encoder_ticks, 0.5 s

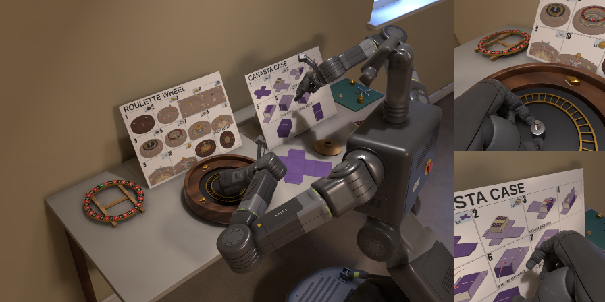R joints 125 54 -104 134 -115 101 -30, 458 -236 983, 42 20 -89, 42 -91 -1, 24, tips 16 19 125, 15 74 126, 6 43 74, -10 40 66, -22 39 60. L joints 58 55 -68 137 -163 94 -55, 461 193 831, 40 -33 -86, -71 -71 -6, 10, tips 15 -28 124, 16 -60 126, 7 -45 63, -10 -43 56, -22 -42 51. Torso joints 203. Base. Camera -211 1104 1824, 48 -64 -60, -80 -60 1
3470,2662,868,3575,742,3200,1707,24,16,19,125,15,74,126,6,43,74,-10,40,66,-22,39,60,2702,2671,1278,3605,188,3114,1426,10,15,-28,124,16,-60,126,7,-45,63,-10,-43,56,-22,-42,51,203,0,0,2048

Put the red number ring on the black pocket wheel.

3470,2662,868,3575,743,3200,1707,24,16,19,125,15,74,126,6,43,74,-10,40,66,-21,39,59,2702,2671,1278,3605,189,3114,1426,20,15,-23,124,15,-72,126,7,-43,73,-10,-41,61,-21,-39,56,203,0,0,2048
